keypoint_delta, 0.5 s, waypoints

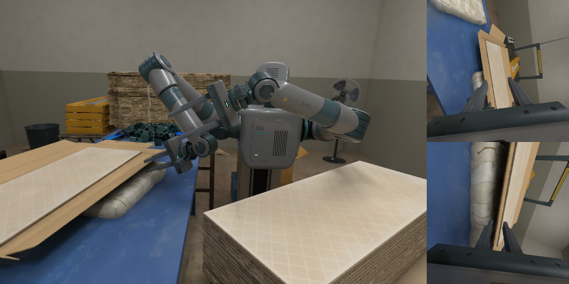R -238 352 927, -83 42 36, -42 -90 8, 28. L -98 148 709, -90 43 2, -43 -90 9, 58. Camera 465, 1 27 96, 100 -2 0

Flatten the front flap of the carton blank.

R447526512498496501502505500 L500500500
